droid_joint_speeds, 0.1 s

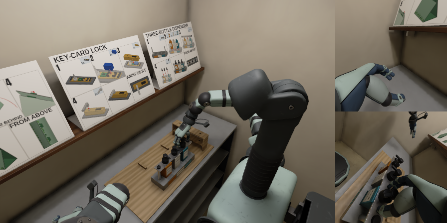R joints 128 60 53 108 49 -31 -109, 452 -237 154, -2 -7 -100, 25 96 -7, 46, tips 13 8 105, 20 66 106, 5 67 105, -9 34 55. L joints 153 37 22 136 66 37 87, 495 341 227, 75 -17 -64, -21 -98 1, 47, tips 12 -9 104, 20 -69 105, 6 -69 105, -8 -34 55. Torso joints 749. Base. Camera 19 384 866, 54 -63 -56, -76 -65 -1

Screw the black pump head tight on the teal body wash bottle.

[0.00, 0.01, 0.00, 0.01, 0.00, 0.00, 0.00, 0.48, 0.000, 0.015, -0.001, 0.004, -0.010, 0.000, 0.000, 0.000, 0.000, 0.000, 0.000, 0.000, 0.00, -0.01, 0.00, 0.01, 0.01, 0.00, 0.02, 0.41, 0.000, 0.000, 0.000, 0.000, 0.000, 0.000, 0.000, 0.000, 0.000, 0.000, 0.000, 0.000, 0.000, 0.000, 0.000, 0.00]
